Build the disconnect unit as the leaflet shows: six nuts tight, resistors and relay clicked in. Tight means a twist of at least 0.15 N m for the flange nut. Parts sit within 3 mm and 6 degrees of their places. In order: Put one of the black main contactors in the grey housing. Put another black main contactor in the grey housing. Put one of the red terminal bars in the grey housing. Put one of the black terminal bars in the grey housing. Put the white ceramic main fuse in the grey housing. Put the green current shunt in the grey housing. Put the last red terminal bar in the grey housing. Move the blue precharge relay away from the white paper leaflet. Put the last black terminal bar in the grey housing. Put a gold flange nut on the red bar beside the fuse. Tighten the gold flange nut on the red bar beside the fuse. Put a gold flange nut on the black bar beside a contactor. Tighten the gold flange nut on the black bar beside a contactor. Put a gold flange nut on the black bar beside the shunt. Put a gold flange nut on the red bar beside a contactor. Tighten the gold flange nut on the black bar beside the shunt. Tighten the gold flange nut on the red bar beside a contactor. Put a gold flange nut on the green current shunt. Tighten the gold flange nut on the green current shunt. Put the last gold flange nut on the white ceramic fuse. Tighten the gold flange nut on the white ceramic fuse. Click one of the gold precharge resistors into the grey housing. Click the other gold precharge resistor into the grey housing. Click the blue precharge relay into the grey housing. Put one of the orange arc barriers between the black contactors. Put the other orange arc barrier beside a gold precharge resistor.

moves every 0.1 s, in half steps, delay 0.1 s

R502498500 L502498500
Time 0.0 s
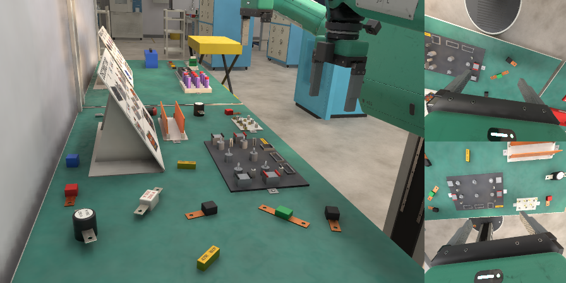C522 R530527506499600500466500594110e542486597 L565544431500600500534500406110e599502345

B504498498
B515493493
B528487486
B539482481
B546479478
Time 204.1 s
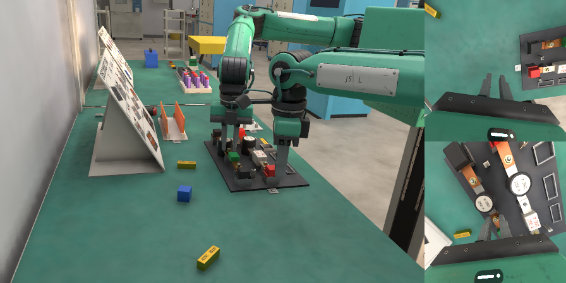C522 R516593474500600500600500504018e532513563 L539580417500600500514500599018e610518356

R502500500500384500500
R501498502500382500500
R501498502500384500500
R501498502500382500500
R501498502500384500500e500504500
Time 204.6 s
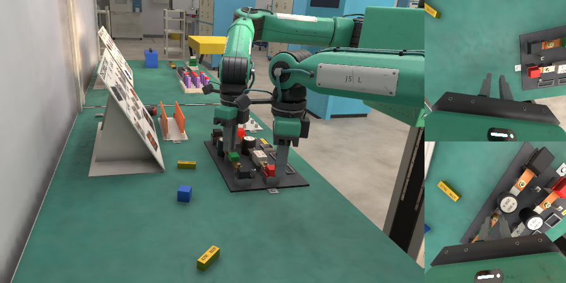C522 R516593474499600500543501590018e532516564 L539580417500600500514500599018e610518356

R501498502500382500500
R501498502500384500500
R501500502500384500500
R501500502500382500500
R501498502500392500500
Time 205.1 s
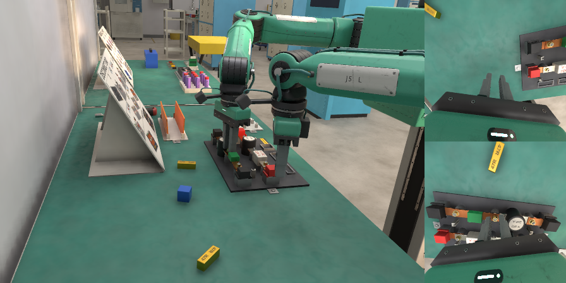C522 R516593474499600499440500580018e531517564 L539580417500600500514500599018e610518356

R501496502500432500500
R501498502500474500500
hold
hold
R501498502500502500482
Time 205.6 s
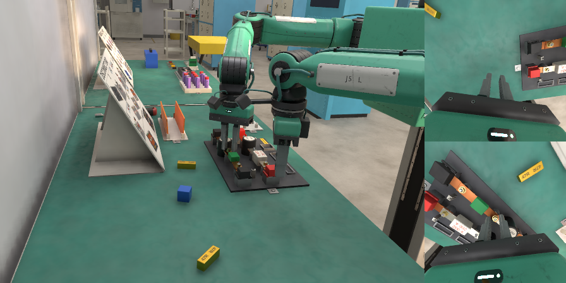C522 R516593474500600499408500538018e531518565 L539580417500600500514500599018e610518356

hold
R501498502500500500500
hold
R501498502500508500500e500494492
R501498502500548500500
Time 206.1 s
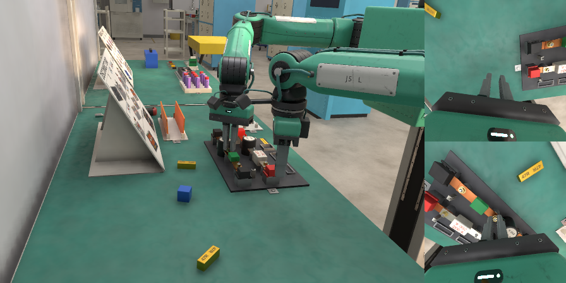C522 R516593474500600500408500539009e531518565 L539580417500600500514500599018e610518356

R501498502500592500500
R501498502500614500500
R500498502500616500500
R500498502500618500500
R500498502500618502500e501490496
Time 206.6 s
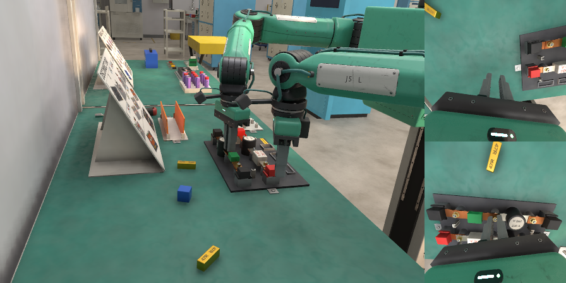C522 R516593474500600500462500592009e531517564 L539580417500600500514500599018e610518356

R500498502500616502500
R500498502500616500500
R499498504500618500500
R501498504500618502500
R501498504500618502500
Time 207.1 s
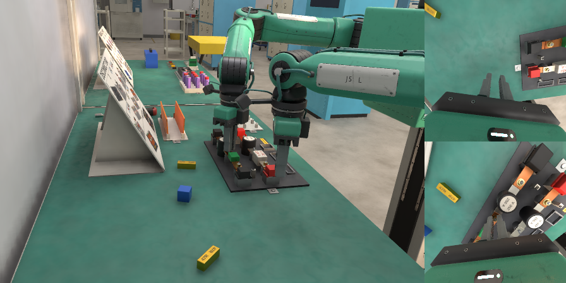C522 R516593474500600499565500576009e532515564 L539580417500600500514500599018e610518356

R501498504500618500500e500494492
R501498504500616500500
R501498504502616500500
R501498504502616500500
R503498505500618500500e501488494
